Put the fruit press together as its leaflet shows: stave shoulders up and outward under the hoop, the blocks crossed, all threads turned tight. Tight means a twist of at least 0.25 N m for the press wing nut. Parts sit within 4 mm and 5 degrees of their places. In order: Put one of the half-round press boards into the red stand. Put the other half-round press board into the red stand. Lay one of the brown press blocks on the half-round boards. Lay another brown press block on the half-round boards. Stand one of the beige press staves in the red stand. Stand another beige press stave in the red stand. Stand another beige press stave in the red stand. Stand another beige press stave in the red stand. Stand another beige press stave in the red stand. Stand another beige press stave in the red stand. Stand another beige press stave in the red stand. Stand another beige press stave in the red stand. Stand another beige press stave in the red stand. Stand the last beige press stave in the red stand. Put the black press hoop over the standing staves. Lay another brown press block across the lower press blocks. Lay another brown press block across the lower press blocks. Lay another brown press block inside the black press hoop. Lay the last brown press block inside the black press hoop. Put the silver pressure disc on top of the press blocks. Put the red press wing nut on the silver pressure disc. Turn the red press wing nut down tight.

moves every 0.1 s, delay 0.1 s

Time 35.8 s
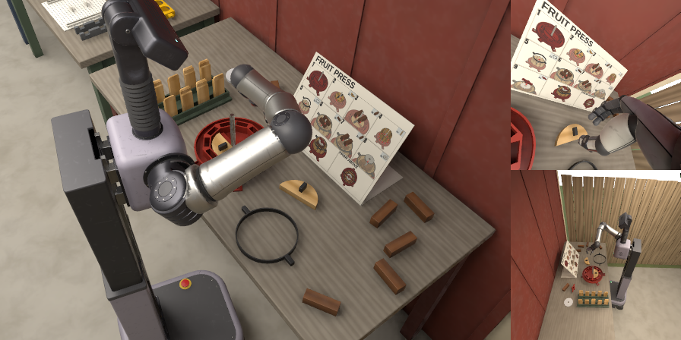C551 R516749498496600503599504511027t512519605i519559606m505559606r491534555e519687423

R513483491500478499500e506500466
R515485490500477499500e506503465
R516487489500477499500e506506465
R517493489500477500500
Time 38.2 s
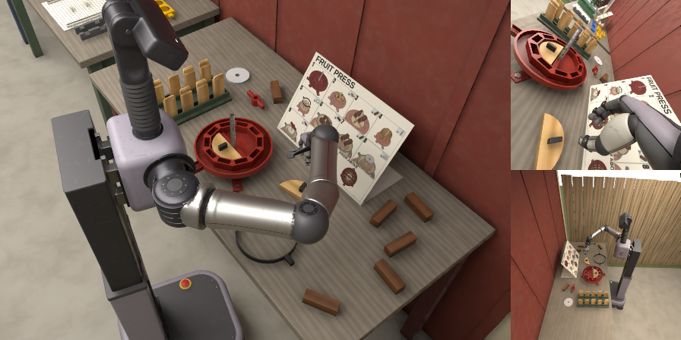C551 R537773485499600499482501598027t512519605i519559606m505559606r491534555e527718392

R500523500501477500500
R500523500501477500500
R500523500500477500500
R499524500500477499500
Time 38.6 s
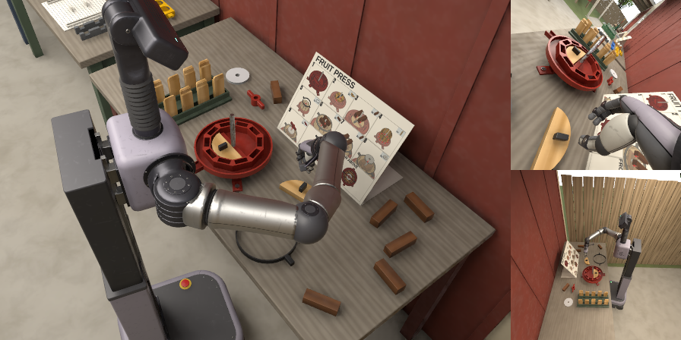C551 R537782485499600500455500590027t512519605i519559606m505559606r491534555e528725396

R499523500500477500500
R499522500501477500500e499518519
R499522500501478500500e499518521
R499521500500483499500
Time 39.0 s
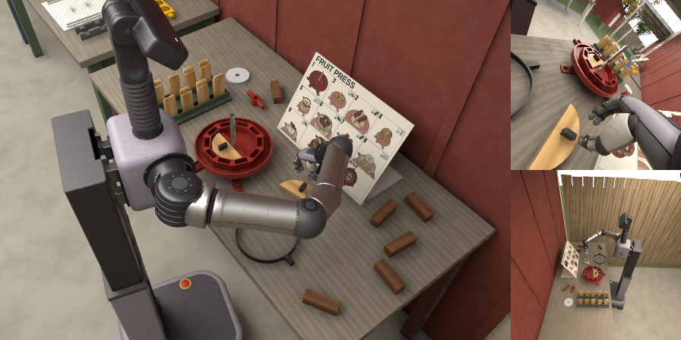C551 R538791484499600500430499571027t512519605i519559606m505559606r491534555e528732405

R499518501500489499500
R499511501
R499505500500498500500
hold
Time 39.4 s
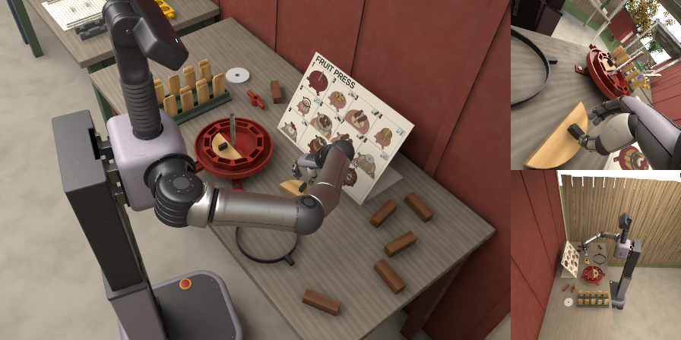C551 R538797484500600500421500562027t512519605i519559606m505559606r491534555e527735408

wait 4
R499499501
hold
hold
R499509502t500502500i500499500m500499500
R499519502
R499524502
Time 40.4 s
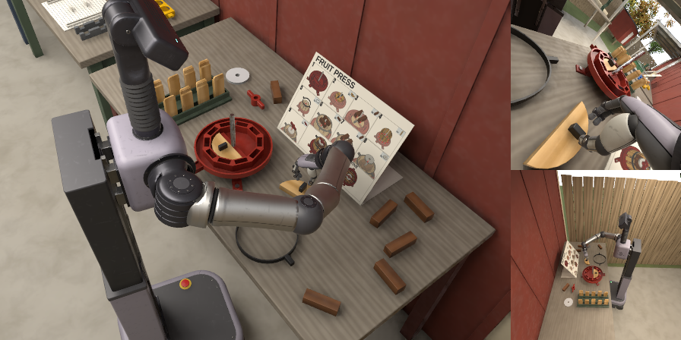C551 R538798485500600500421500561026t512520605i519558606m505559606r491534555e527735408

R499522501499500499500
R498514501
hold
R499501500
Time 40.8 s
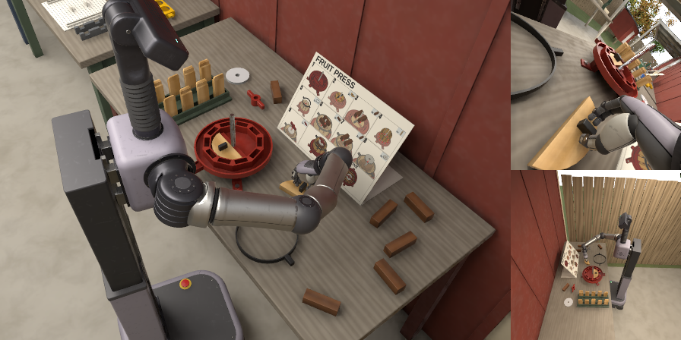C551 R537806485500600500421500561024t512521605i519558606m505558606r491534555e526739411

hold
Rt500506500i500493500m500494500
hold
Rt500506500i500493500m500494500
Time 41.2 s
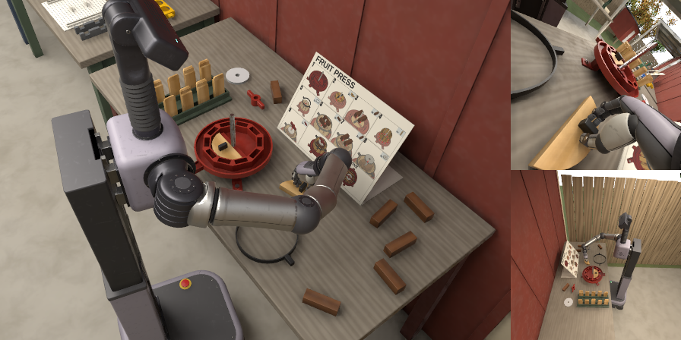C551 R537806485500600500421501561016t512525605i520553606m505554606r491534555e526739411

Rt500506499i500493499m500494499
Rt500506500i500493500m500494500
Rt500501500i500498500m500494500
Rt501506498i499496498m500498499
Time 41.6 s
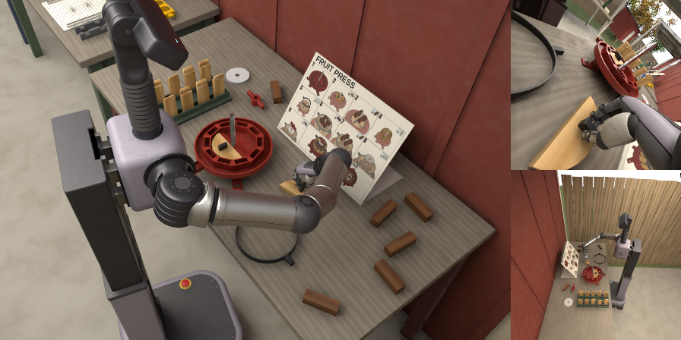C551 R537806485500600500421501561009t512527605i520549607m505549606r491534555e526739411

Rt501514495i499493497m500496497r500500498
Rt502521492i498490496m499493495
Rt502521492i498490496r500500497
Rt502521492i498488496m499491496
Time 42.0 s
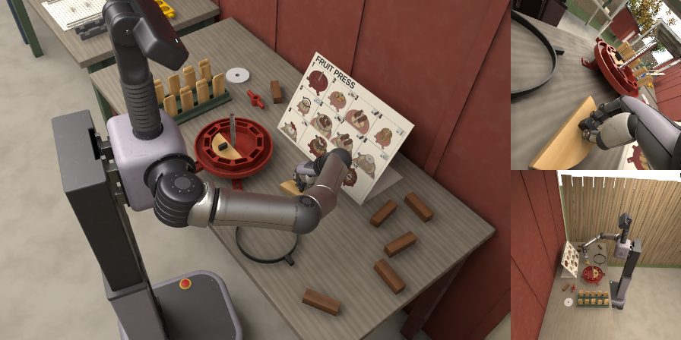C551 R538806485500600499421501561007t512529604i520548606m505549605r491534553e526739411

Rr500500498
Rr500500498
Ri497489495r500500498
hold
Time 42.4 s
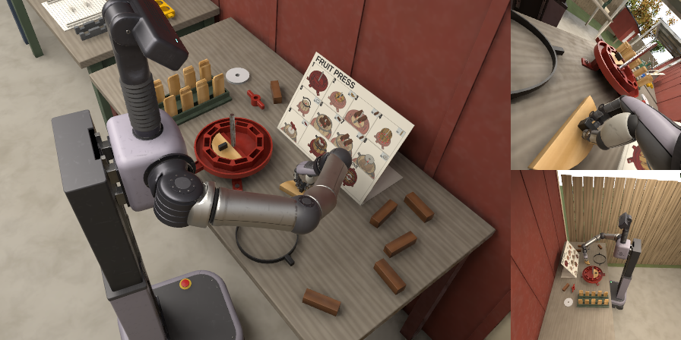C551 R538806485500600499421501561007t512529605i521548606m505548605r492534551e526739411

Rr500501498
hold
hold
R499483502t503521492r500501498
R498466506500502500500e503487495
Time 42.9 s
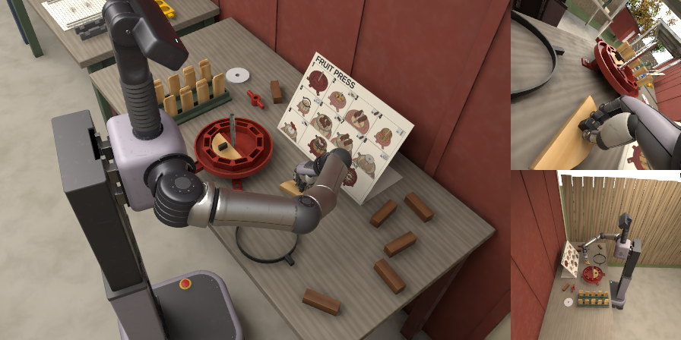C551 R537806485500600499421501561007t512529605i520548606m505548605r491535549e526739411

R497451516500504500500
R495447527500505500500
R492450539500505500500
R488455548500506500500
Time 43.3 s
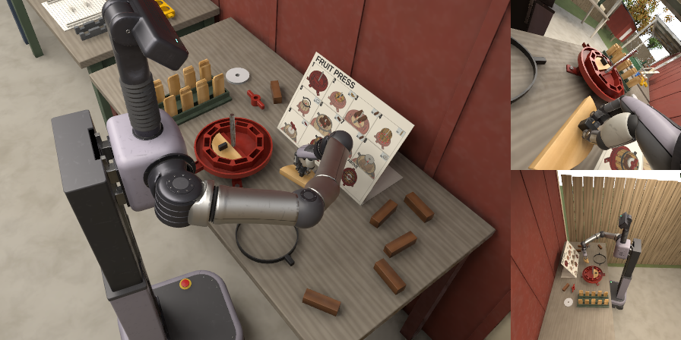C551 R537790491500600500424501565007t512529605i520548606m505548605r491536547e528733411

R483463553500506500500e496484537
R477468555500506500500e493488541
R470475553500506500500
R462479550500506500500
